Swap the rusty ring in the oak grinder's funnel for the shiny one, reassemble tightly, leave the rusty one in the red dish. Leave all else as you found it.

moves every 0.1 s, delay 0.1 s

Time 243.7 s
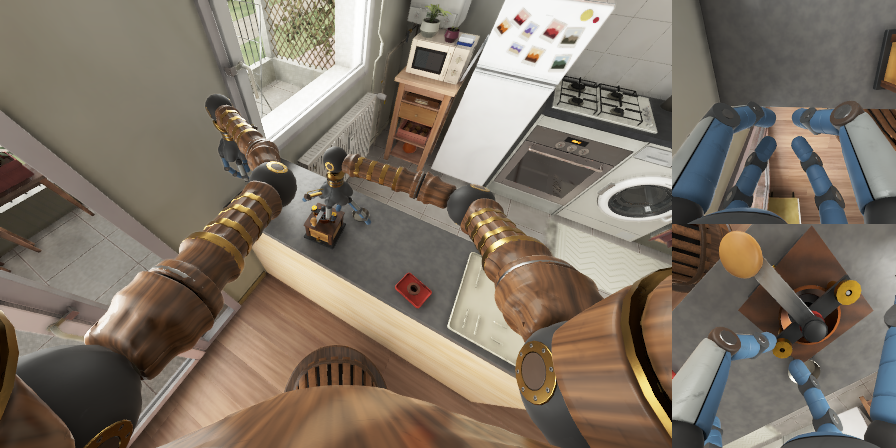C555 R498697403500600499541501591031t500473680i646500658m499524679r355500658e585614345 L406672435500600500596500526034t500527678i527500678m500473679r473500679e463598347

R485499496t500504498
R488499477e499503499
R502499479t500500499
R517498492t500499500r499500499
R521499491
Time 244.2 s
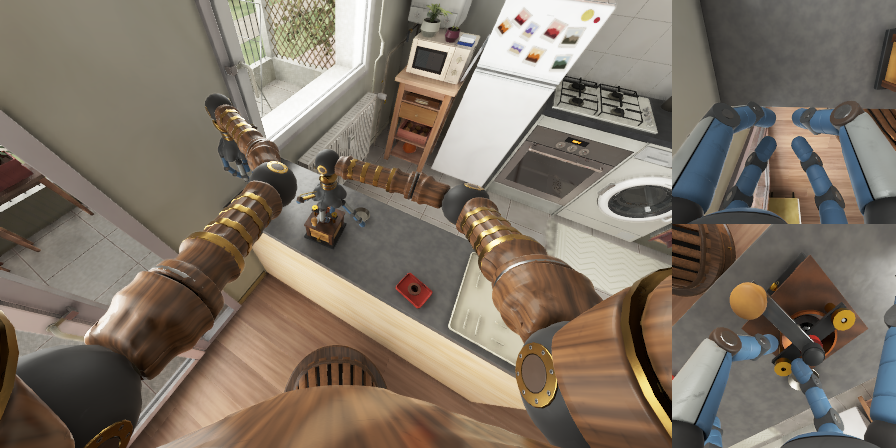C555 R494696399500600500541500591029t500476678i646500658m504525679r355500658e582614345 L406672435500600500596500526034t500527678i527500678m500473679r473500679e464598346

R518500487
R516500501m494495498
R513500518m496494498
R499499517m500498499e487492508
R484500506m501500500e480494509
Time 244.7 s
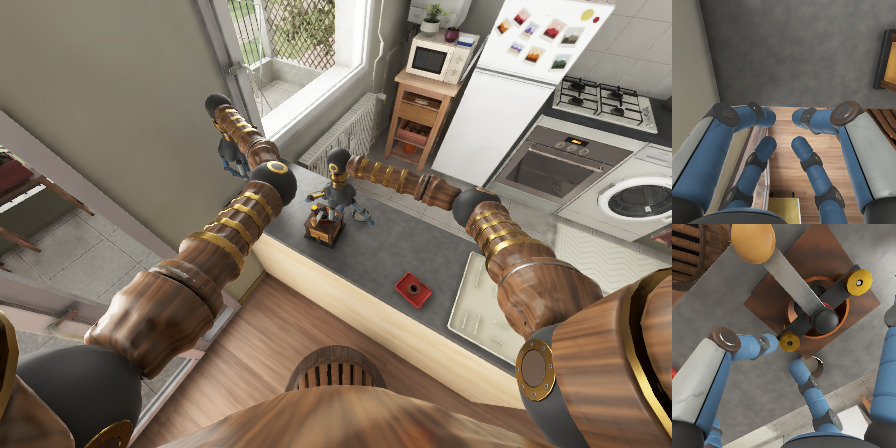C555 R502697402500600500541500591028t500476679i646500658m498524679r354500657e588615344 L406672435500600500596500526034t500527678i527500678m500473679r473500679e463598347

R479499508t500501500m502501500
R482499511
R484498496t500504499
R488499478t500504499
R502500480t500501500
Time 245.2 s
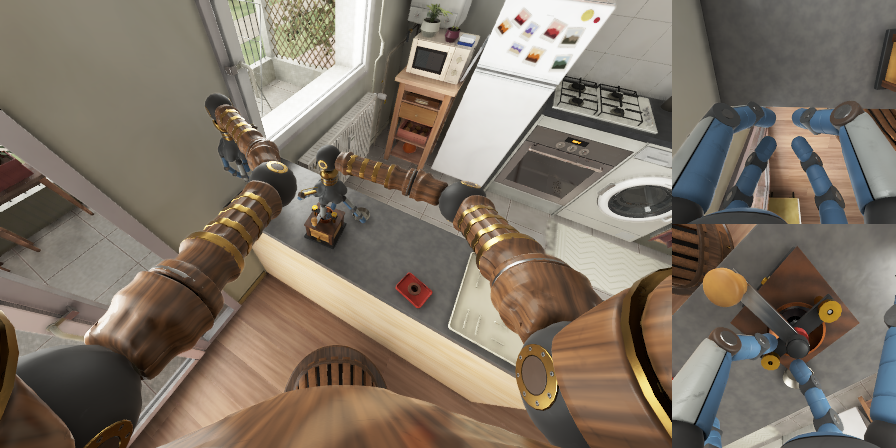C555 R492697401500600499541500591028t500477679i646500658m500524679r354500657e581614345 L406672435500600500596500526034t500527678i527500678m500473679r473500679e464598346

R517499491e514501496
R521499490t500499500e517500495
R518499487
R516500502i500500499m494495498
R513499519m496494498
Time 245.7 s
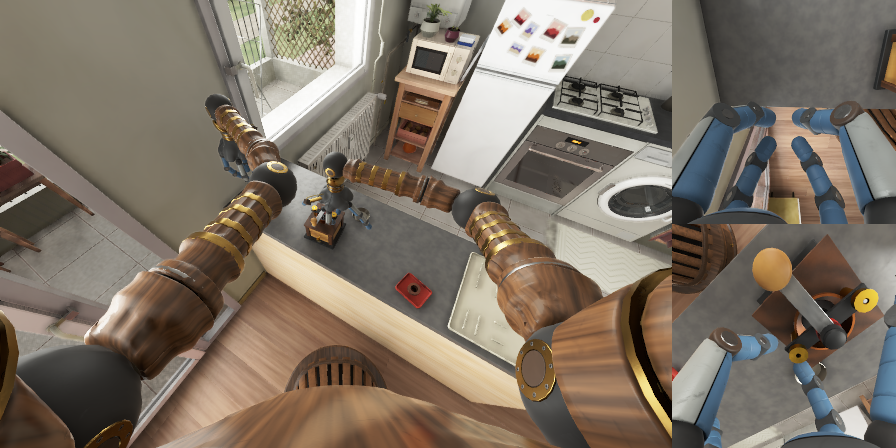C555 R500697397500600500541500591031t500476679i646500658m501527680r354500657e588616343 L406672435500600500596500526034t500527678i527500678m500473679r473500679e463598346

R499499517i501500499m499498500
R483500506i503500497m501500500
R478499507i503500497e476494510
R482499512i505500496
R484499497t500503499
